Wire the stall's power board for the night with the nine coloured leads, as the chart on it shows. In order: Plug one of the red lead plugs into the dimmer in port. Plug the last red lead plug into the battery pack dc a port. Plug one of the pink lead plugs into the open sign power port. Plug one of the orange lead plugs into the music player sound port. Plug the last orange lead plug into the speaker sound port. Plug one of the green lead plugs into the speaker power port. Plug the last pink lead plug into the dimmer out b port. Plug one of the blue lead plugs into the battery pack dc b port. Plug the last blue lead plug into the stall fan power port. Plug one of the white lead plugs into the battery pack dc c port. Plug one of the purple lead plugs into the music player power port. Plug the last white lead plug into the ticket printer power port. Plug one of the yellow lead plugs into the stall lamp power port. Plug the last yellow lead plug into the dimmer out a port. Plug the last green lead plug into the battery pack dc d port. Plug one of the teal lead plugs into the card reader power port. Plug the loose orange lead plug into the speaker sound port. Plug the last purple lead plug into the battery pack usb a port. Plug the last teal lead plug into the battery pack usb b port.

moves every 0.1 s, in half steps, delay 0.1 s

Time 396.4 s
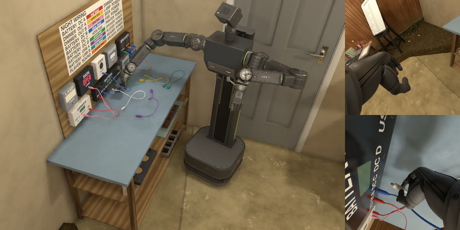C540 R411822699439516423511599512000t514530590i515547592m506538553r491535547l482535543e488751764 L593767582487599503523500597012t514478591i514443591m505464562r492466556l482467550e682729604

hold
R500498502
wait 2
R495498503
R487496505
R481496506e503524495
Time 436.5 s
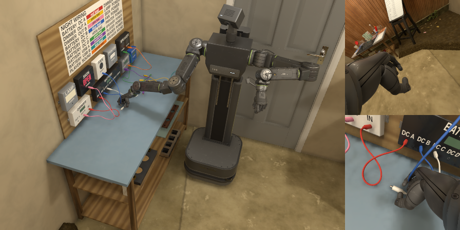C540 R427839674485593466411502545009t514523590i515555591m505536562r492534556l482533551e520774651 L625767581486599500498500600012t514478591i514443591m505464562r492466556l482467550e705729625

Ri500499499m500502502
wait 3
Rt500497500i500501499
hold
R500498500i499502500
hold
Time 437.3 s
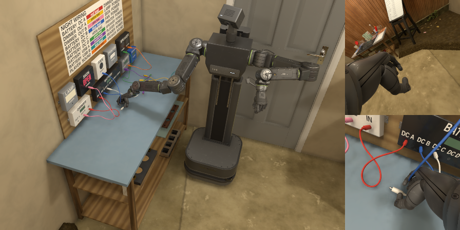C540 R427839674485593466411502545014t514521590i514557591m505537563r492534556l482533551e519774652 L625767581486599500498500600012t514478591i514443591m505464562r492466556l482467550e705729625

R498496502t500497500i499505500
R498494502
R498492502t499495500i498507499m500499499
R498490502t499495500i498507499
R498490502t499495500i498508499
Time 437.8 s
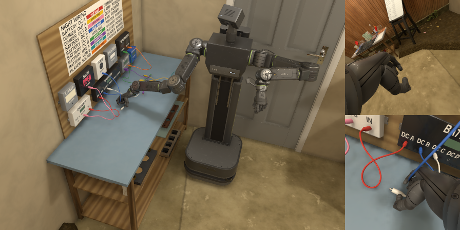C540 R426838674485593466411502545021t514517590i514563591m505538564r492534556l482533551e519773652 L625767581486599500498500600012t514478591i514443591m505464562r492466556l482467550e705729625

R498488502t498495500i498508499
R498488502t499495501i498507500m499499499
R498488502t500495502i499507502
R498488502t501494504i499508505
R498488502t500495504i500503505
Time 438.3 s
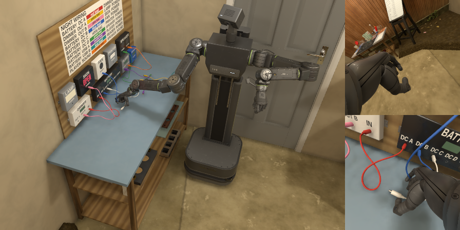C540 R426836674485593466411502545034t512509592i512575592m505536562r492534556l482533551e518772651 L625767581486599500498500600012t514478591i514443591m505464562r492466556l482467550e705729625

R498486502t500495505i501500505m501500500
R498486502i501497503
R499482504
R500476508
R500468510
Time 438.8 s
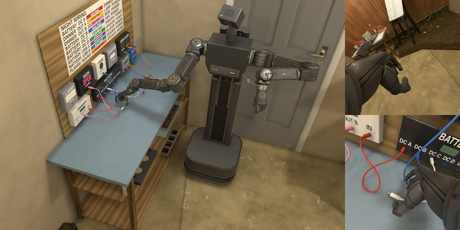C540 R426833675484593466411502545040t513503598i513576598m505536562r492534556l482533550e518771651 L625767581486599500498500600012t514478591i514443591m505464562r492466556l482467550e705729625

R503460514
R504452516
R504448518
R505446521
R508444525
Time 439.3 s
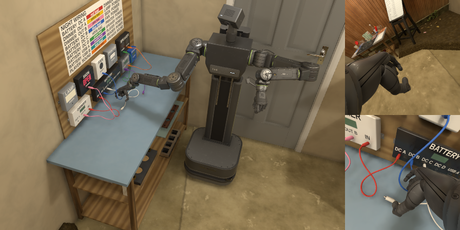C540 R426824678484593466411502545040t513503598i513575598m505536562r492534556l482533550e518767649 L625767581486599500498500600012t514478591i514443591m505464562r492466556l482467550e705729625

R510444526e496468491
R515444529
R517448531
R517454529
R516462525
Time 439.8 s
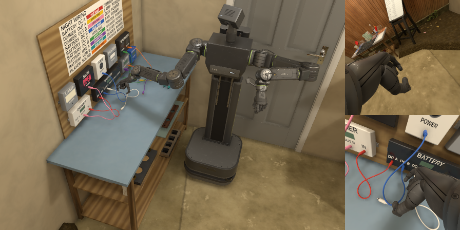C540 R429812683484593466411502545040t513503598i513575598m505536562r492534556l482533551e517761647 L625767581486599500498500600012t514478591i514443591m505464562r492466556l482467550e705729625

R512474518
R507482513
hold
hold
hold
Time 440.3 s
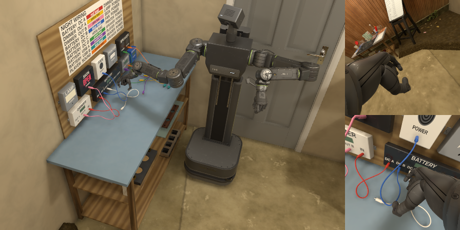C540 R431808686485593466411502545040t513503598i513575598m505536562r492534556l482533551e517759647 L625767581486599500498500600012t514478591i514443591m505464562r492466556l482467550e705729625

hold
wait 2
R508502498t500504497i500497498
R516504496t500508500i500491500m500500499r500500499l500500499
R531506491t500501498i500498498m499500500r500499500
R544508486500498500500t500504494i500497494e537500483
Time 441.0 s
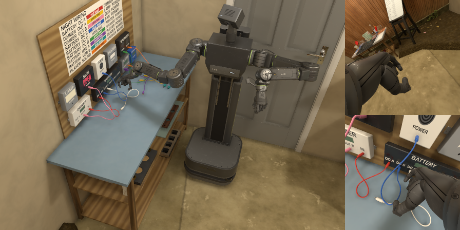C540 R432808686485593466411502545035t513506596i513572597m506536562r492534555l482533550e517759646 L625767581486599500498500600012t514478591i514443591m505464562r492466556l482467550e705729625

R557514479t501506494i501495494m500500501e548482475
R566518475500498500500t500505500i501495500m500500499r500500499e549462472
R564528473500498500500t500500499i500500499m501500500r500501500e543452474
R557538471t500504499i500497499e534452480
R543552472t501508497i501493498m500500501e522464487
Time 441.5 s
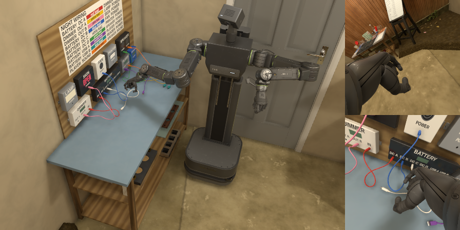C540 R443811681484593465410501544026t513512593i513566593m505536562r492533555l482533550e526755641 L625767581486599500498500600012t514478591i514443591m505464562r492466556l482467550e705729625

R532562470t501509499i501495500e509474494
R520570471t500502499i500495500e498484498
R512574471t500502500i500495500e486492503
R502574471t500503500i500497499e477500507
R496572472t500505498i501491496m500500498r500500498l501500499e470504511
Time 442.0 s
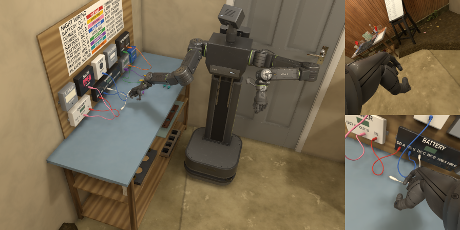C540 R449824674485593466410501544016t514519590i514559592m505536563r492534555l482533550e528750640 L626767581486599500498500600012t514478591i514443591m505464562r492466556l482467550e705729625

R488564476t500499500i500498500m500501500r500499500l500500501e470506511
R483554481t501501500l500500501e470512513
R473542490t501509498i501493498m500500499r500500499l500500499
R466528495t501500501i500501501m500500501r500500501l501500500
R458516505t500500501
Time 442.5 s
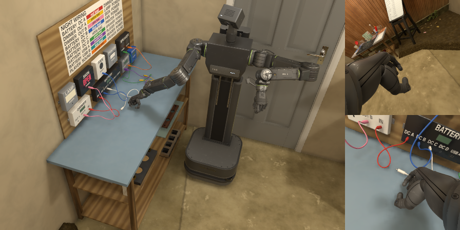C540 R447838669485593466410501544009t514524590i515554591m505537562r492533555l482533550e522752642 L625767581486599500498500600012t514478591i514443591m505464562r492466556l482467550e705729625

R456506512m500500501r500500501l500500501
R453500517t500499500
R451498517
R449498518
R451498517
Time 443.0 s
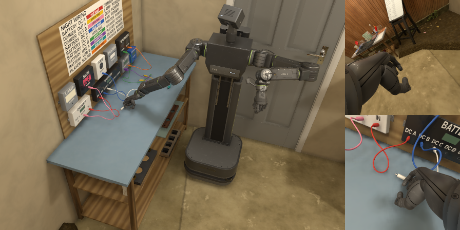C540 R437840671485593466410502544010t515524590i515556592m505537562r492534556l482533550e514754647 L625767581486599500498500600012t514478591i514443591m505464562r492466556l482467550e705729625

R456498516
R462498515
R472498513
R482498510
R491498504
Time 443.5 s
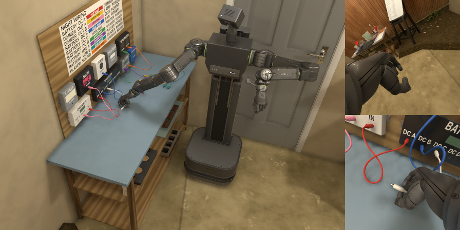C540 R428840674485593466410502544010t515524590i515556592m505537562r492534556l482533550e507754652 L625767581486599500498500600012t514478591i514443591m505464562r492466556l482467550e705729625

R497498503
hold
hold
R500500502500498500500
R502502502
R502508502
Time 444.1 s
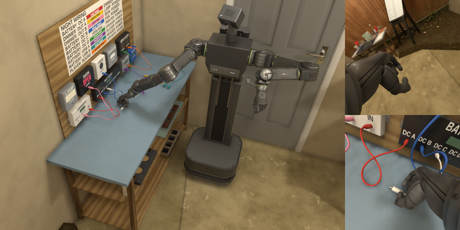C540 R427840674485593466410502543010t515524590i515556592m505537562r492534556l482533550e506754653 L625767581486599500498500600012t514478591i514443591m505464562r492466556l482467550e705729625

R502514500
R502516500
R500514500
hold
R500504502
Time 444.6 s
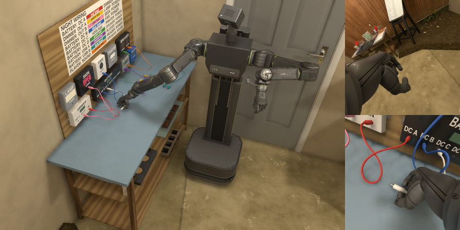C540 R427843674485593466410502543010t515524590i515556592m505537562r492534556l482533550e506756653 L625767581486599500498500600012t514478591i514443591m505464562r492466556l482467550e705729625

hold
hold
Rt500503500i500497500
Rt500505500i500495500
R500498502i501495500
Ri501495500
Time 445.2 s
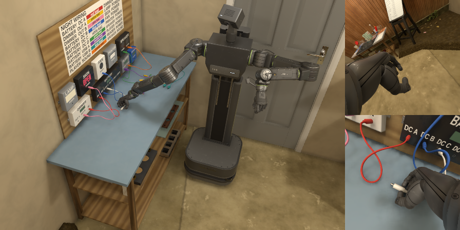C540 R427843674485593466410502543005t515527590i515553592m505537562r492534556l482533550e506757653 L625767581486599500498500600012t514478591i514443591m505464562r492466556l482467550e705729625

Ri501495500
Rt500499500i500499500
Rt501507496i502491495m500500499r500500499l500500499
Rt502517489i503482487m500500497r500500497l500500498
Rt504524484i505477481l501500498
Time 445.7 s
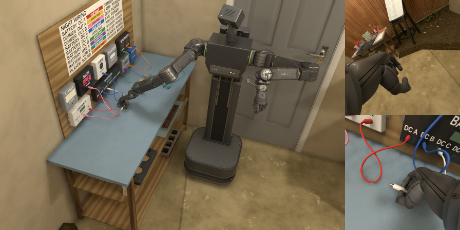C540 R427843674485593466410502543001t515528590i517548591m505537562r492534555l482533550e506757653 L625767581486599500498500600012t514478591i514443591m505464562r492466556l482467550e705729625

Ri504478482m500500497l501500498
Rm500500497r500500498l501500498
Rt503524484i505477482r500500498
Rm500500497r500500498l500500498
Rt504524483i506477481r500500498l500500498
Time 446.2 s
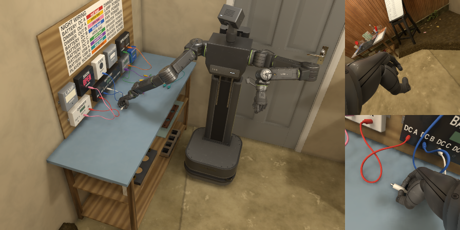C540 R427843674485593466410501543000t515529590i516547592m505537557r492533551l483533547e506757653 L625767581486599500498500600012t514478591i514443591m505464562r492466556l482467550e705729625

hold
Rt504525482i506476480m500500498r500500498l500500498
hold
R500496502
R500490502m500501498r499501499l500501499
R504482501
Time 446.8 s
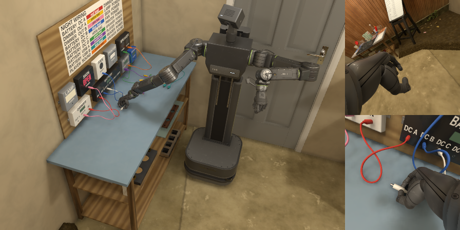C540 R427843674485593466410502543000t514529591i515547593m505537554r492533549l482533544e506757653 L625767581486599500498500600012t514478591i514443591m505464562r492466556l482467550e705729625

R513472501
R527470500
R545476498i506475479r500501499l500501499
R562484494
R572490494500498500500
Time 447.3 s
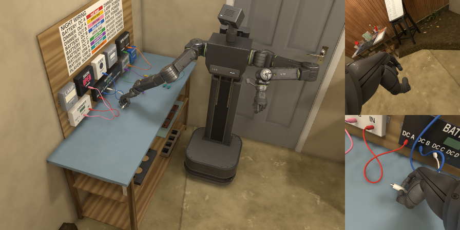C540 R431838674485593466410502543000t514530591i515547593m505538552r491534548l482534543e509753650 L625767581486599500498500600012t514478591i514443591m505464562r492466556l482467550e705729625

R571478498502490498500
R561454505506480492500
R544418514511466487500
R528386524516452482500e489408496
R518368533517448478500e474386510
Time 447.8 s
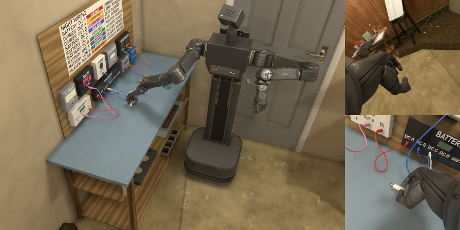C540 R444831673491594467406503534000t514530591i515547593m505538552r492535547l482535543e518749644 L625767581486599500498500600012t514478591i514443591m505464562r492466556l482467550e705729625

R513360540517450476500
R510364543516464470500
R506372546513480466500
R500386547507504466500
R497404550501528467500
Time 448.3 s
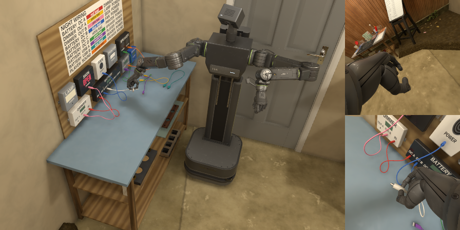C540 R448803681517596479402518505000t514530591i515547593m505538552r492535547l482535543e514726647 L625767581486599500498500600012t514478591i514443591m505464562r492466556l482467550e705729625

R496426546496550472500
R497446542493562479500
R499466533493562485500
R501480524494550491500
R501490514495534497500
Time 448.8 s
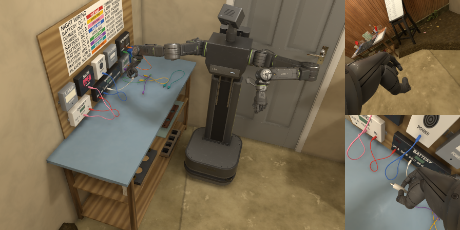C540 R448788689526591468413536534000t514530591i515547593m505538552r492535547l482535543e511716652 L625767581486599500498500600012t514478591i514443591m505464562r492466556l482467550e705729625

hold
R501498504
hold
hold
hold
B503500497
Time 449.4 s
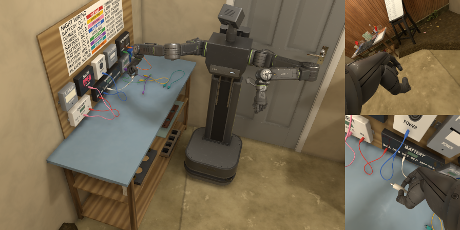C540 R448787690522590463420538546000t514530591i515547593m505538552r492535547l482535543e511716652 L625767581486599500498500600012t514478591i514443591m505464562r492466556l482467550e705729625

B511502488
B523504475
B534505462
B543506453
B548506446
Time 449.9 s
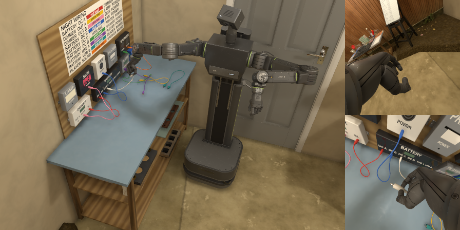C540 R445786693519590461423538551000t514530591i515547593m505538552r492535547l482535543e506716650 L615767572486599500505500600012t514478591i514443591m505464562r492466556l482467550e697729609

B551506443
B551506443
B548506447
B541506454
B532505464
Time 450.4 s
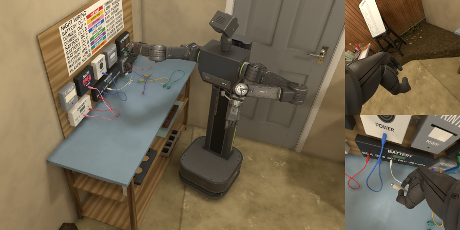C540 R437787700511590458435538566000t514530591i515547593m505538552r492535547l482535543e488716646 L578768546487599504526500597012t514478591i514443591m505464562r492466556l482467550e667729567

B521503476
B510501489
B508503491
B515509480
B527516465
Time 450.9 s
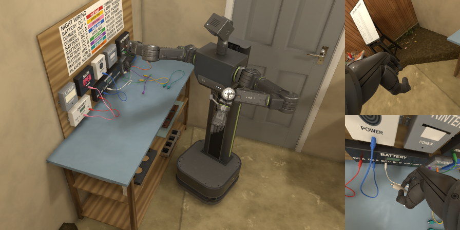C540 R435787705507590457441539571000t514530591i515547593m505538552r492535547l482535543e481716646 L563767540487599504534500594012t514478591i514443591m505464562r492466556l482467550e653729552

B538521453
B546524444
B550525439
B550525439
B546523443
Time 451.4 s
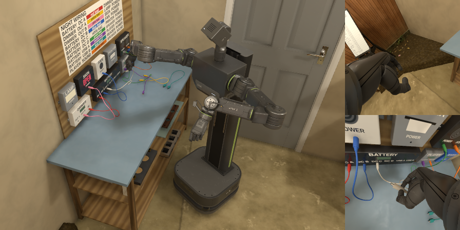C540 R438787708500590457455538581000t514530591i515547593m505538552r492535547l482535543e473716643 L534768523488599507550500587012t514478591i514443591m505464562r492466556l482467550e624729519

B539520451
B529516463
B517510479
B507505490
B507508487
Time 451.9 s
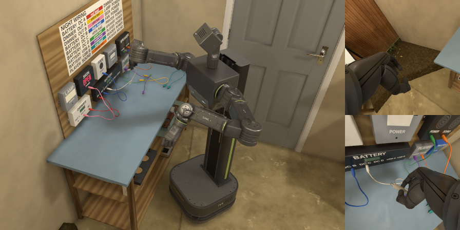C540 R441787712493590458469538587000t514530591i515547593m505538552r492535547l482535543e465716642 L506768514490599509563500577012t514478591i514443591m505464562r492466556l482467550e596729496

B516519473
B526530457
B534537446
B539542439
B540543436
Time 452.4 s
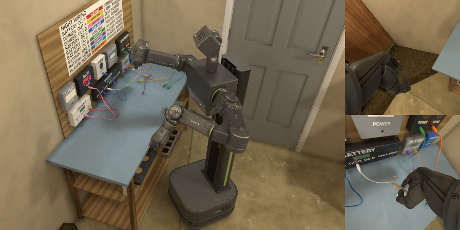C540 R450787713487590459479538590000t514530591i515547593m505538552r492535547l482535543e465716640 L490767509490599510572500569012t514478591i514443591m505464562r492466556l482467550e576729479

B537541439
B532536447
B525528459
B516518473
hold
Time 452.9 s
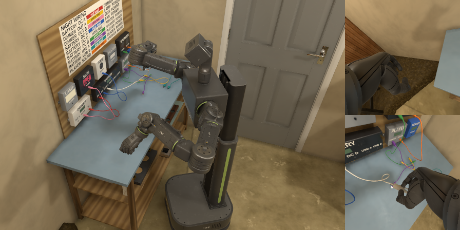C540 R464787710479590462499538592000t514530591i515547593m505538552r492535547l482535543e463716637 L460768502493599512585500553012t514478591i514443591m505464562r492466556l482467550e539729456

hold
hold
hold
hold
hold
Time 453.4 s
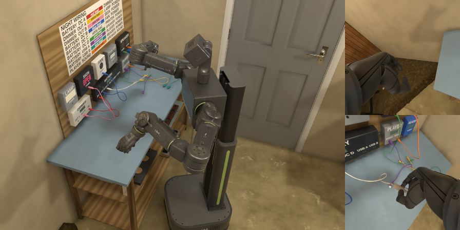C540 R466787711478590462500539592000t514530591i515547593m505538552r492535547l482535543e463716637 L458767503493599512586500551012t514478591i514443591m505464562r492466556l482467550e535729455

hold
hold
hold
hold
hold
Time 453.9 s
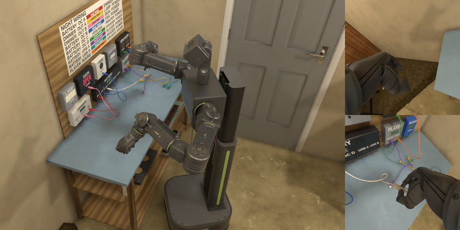C540 R465787711478590463500538592000t514530591i515547593m505538552r492535547l482535543e463716637 L458767502493599512586500551012t514478591i514443591m505464562r492466556l482467550e535729454

R502498500500502500500
R500498500500508502500
R496498501501518504500
R481500506501532506500
R463500517504544507500
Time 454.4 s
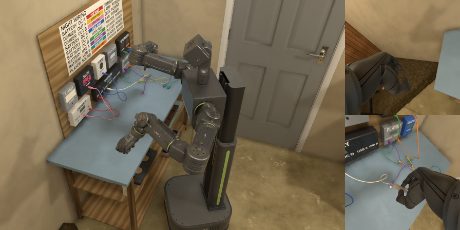C540 R465787711476590464504538592000t514530591i515547593m505538552r492535547l482535543e463716636 L458767502493599512586500551012t514478591i514443591m505464562r492466556l482467550e535729454

R434502534508548508500
R410504547510546510500
R388504556512538508500
R376502557513528505500
R377500553513516501500
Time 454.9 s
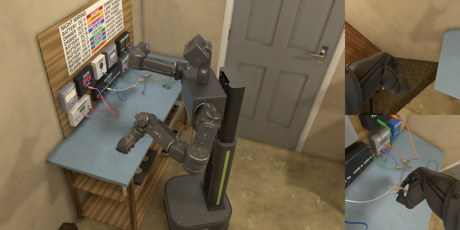C540 R450787718462590478531535589000t514530591i515547593m505538552r492535547l482535543e461724634 L458767502493599512586500551012t514478591i514443591m505464562r492466556l482467550e535729454

R385498545512508499500e496544538
R401496535510504500500
R418494527508500500500
R441494520506498501500
R460496513506498501500
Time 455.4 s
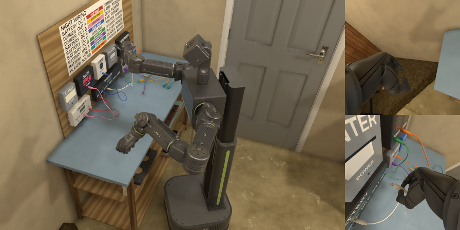C540 R426787728462592487538528588000t514530591i515547593m505538552r492535547l482535543e460733642 L458767502493599512586500551012t514478591i514443591m505464562r492466556l482467550e535729454

R481496506
R492496502
hold
hold
hold
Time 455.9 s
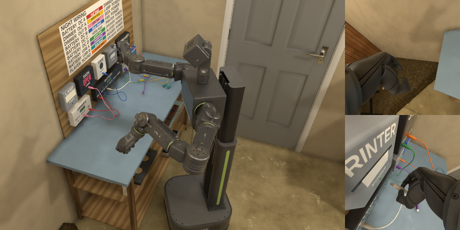C540 R421787730462592490537525589000t514530591i515547593m505538552r492535547l482535543e460735644 L458767502493599512586500551012t514478591i514443591m505464562r492466556l482467550e535729454

hold
hold
hold
R504498501
hold
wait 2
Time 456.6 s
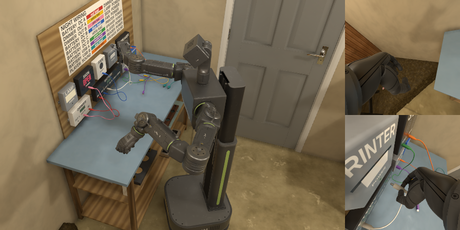C540 R421787730462592490537525589000t514530591i515547593m505538552r492535547l482535543e460735644 L458767502493599512586500551012t514478591i514443591m505464562r492466556l482467550e535729454

R494498501
R488498503
R483498506498500500500
R481498506
R481498506
R481498506
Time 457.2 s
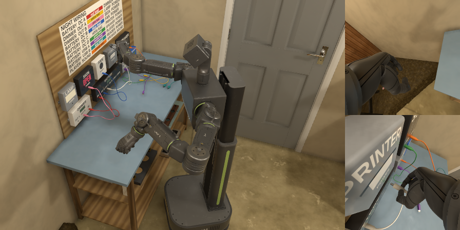C540 R418787731462592489537526589000t514530591i515547593m505538552r492535547l482535543e461736647 L458767502493599512586500551012t514478591i514443591m505464562r492466556l482467550e535729454

R485498506
R489498505
R495500503
R497502503
R498498500
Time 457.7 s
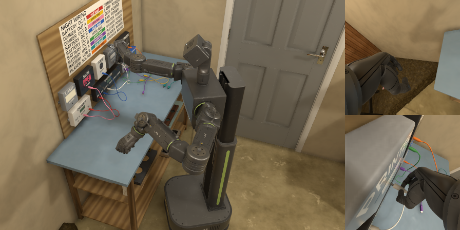C540 R415787732462592489537526589000t514530591i515547593m505538552r492535547l482535543e461737650 L458767502493599512586500551012t514478591i514443591m505464562r492466556l482467550e535729454

R498494498
R498494500
R495498503
R491498506
R489498505
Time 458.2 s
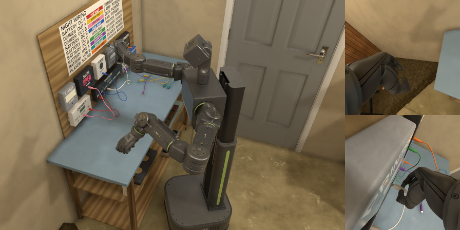C540 R414786732462592489537526589000t514530591i515547593m505538552r492535547l482535543e461737651 L458767502493599512586500551012t514478591i514443591m505464562r492466556l482467550e535729454

R487498505
R485500506
R483500506
R481500504
hold
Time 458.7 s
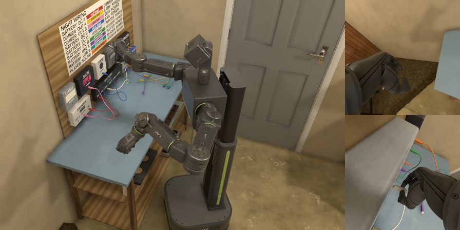C540 R413786734462592489537526589000t511530590i515548593m505538552r492535547l482535543e462738654 L458767502493599512586500551012t514478591i514443591m505464562r492466556l482467550e535729455

hold
R492502500
R498504498
R502502498
R507502496
